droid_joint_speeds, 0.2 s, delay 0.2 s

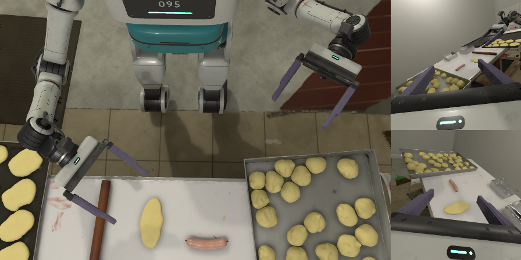R joints 26 24 -8 109 -112 73 -36, 559 -105 961, 50 75 -43, 85 -51 10, 128. L joints -27 14 60 136 110 -73 120, 344 322 1019, 82 -58 -7, -58 -80 -18, 128. Torso joints 316. Camera 575 64 1766, -23 0 -97, -2 100 0

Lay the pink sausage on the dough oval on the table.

[0.53, -0.41, -0.42, -0.87, -0.21, 0.00, -0.12, 0.46, 0.00, -0.01, -0.01, 0.00, 0.00, 0.00, -0.01, 0.00, 0.004]
